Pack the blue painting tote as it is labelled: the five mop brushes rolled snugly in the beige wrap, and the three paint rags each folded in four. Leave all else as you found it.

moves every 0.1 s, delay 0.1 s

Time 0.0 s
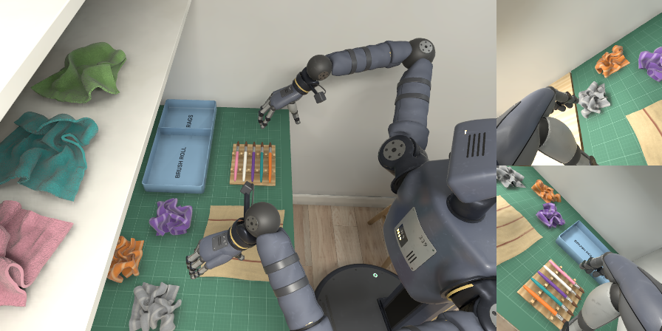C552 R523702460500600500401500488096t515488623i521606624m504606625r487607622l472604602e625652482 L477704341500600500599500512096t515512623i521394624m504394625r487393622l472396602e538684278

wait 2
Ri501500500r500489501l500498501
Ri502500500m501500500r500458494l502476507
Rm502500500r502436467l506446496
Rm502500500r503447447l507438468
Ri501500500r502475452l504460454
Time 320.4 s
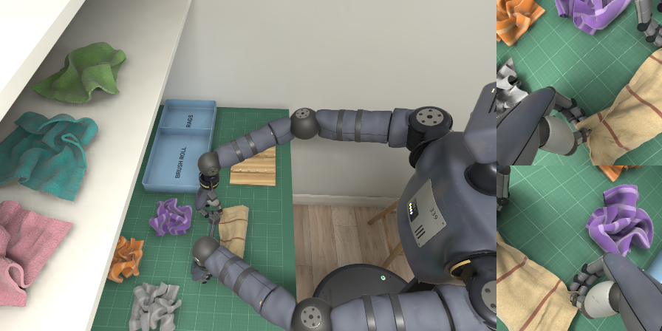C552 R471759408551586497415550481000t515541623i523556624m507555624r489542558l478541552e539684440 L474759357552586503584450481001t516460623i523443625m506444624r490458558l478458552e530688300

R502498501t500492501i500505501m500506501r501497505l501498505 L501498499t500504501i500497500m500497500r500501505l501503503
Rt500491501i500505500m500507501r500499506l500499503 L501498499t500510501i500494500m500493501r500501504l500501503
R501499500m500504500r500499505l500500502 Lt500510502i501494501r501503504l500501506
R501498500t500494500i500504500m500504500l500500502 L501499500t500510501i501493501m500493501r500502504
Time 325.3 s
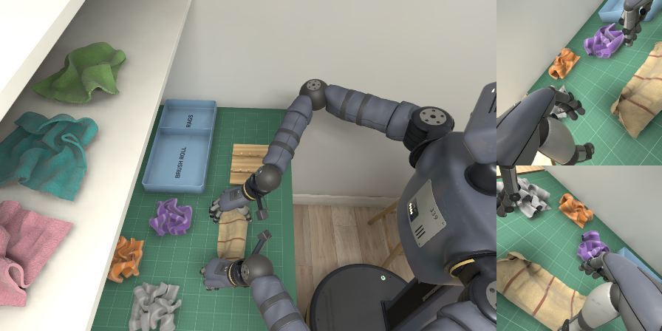C552 R484739390500600500400500500094t516494625i521601626m504603625r487601622l473599605e547673460 L479738341500600500592500462045t515483624i524423626m506423625r490460566l479461559e538677260

R503507494t499500499i500499499m500497500r500497500 L501499493
R503506494500502500500t500501499i500497499m500495500r500495500l500498501 L502499493
R503506494500502500500t500501499i500498499m500495500 L502499493
R504506493500502500500t500503500i500496500m500495500r500495500l500496502 L502499493
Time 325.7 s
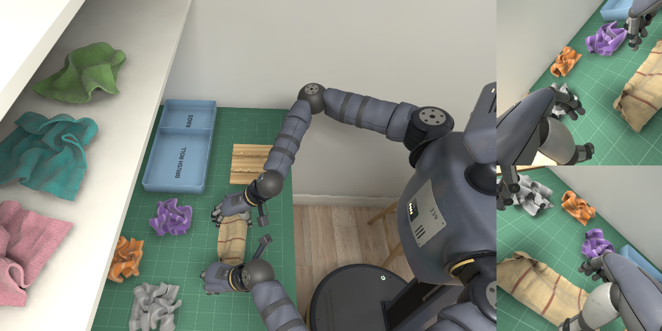C552 R486742387501600500400501503086t515497625i521597626m504600625r487597622l473596606e546675458 L479737338500600500592500462045t515483624i524423626m506423625r490460566l479461559e539676258

R503506494500502500500t500505500i500494500m500495500l500497501 L501499492
R503507494500502500500m500495500r500495500l500496502 L501499493
R503507494t500504500i500495500m500495500 L502499493
R503507495500502499500t500504500i500496500m500495500r500496500l500497501 L502499492
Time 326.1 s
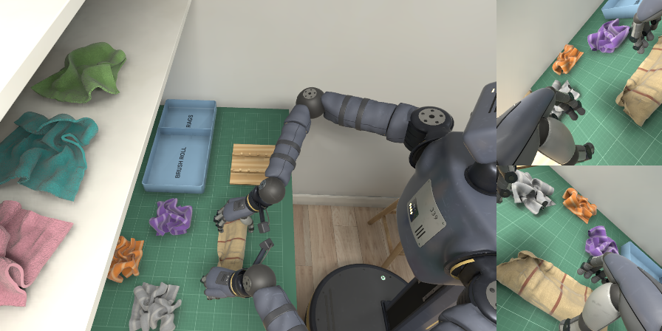C552 R487745385501600500400501506076t515501625i521591625m504593625r487591622l473592608e545677455 L480737335500600500592500462045t515483624i524423626m506423625r490460566l479461559e541676255

R502508496t500504500m500495500 L502499491
R502509497m500499500e498503495 L502499490
R501511498t500509500i500495500m500498500e498503495 L502499488
R500512499t500501500i500499500m500499500r500499500 L503498487
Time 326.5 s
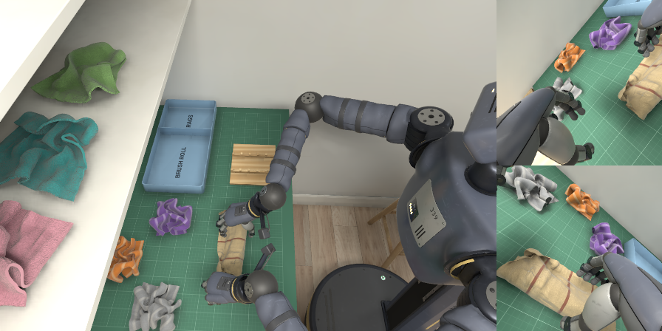C552 R488749383502600500400502508067t515505625i521587625m504588625r488588622l473589609e544679453 L481737331500600500592500462045t515483624i524423626m506423625r490460566l479461559e543675252

R501513500t500505500i500496500m500497500 L503498487
R501512500t500498500i500501500m500498500l500499500 L503498488
R500512500 L503498488
R500512500 L503498489
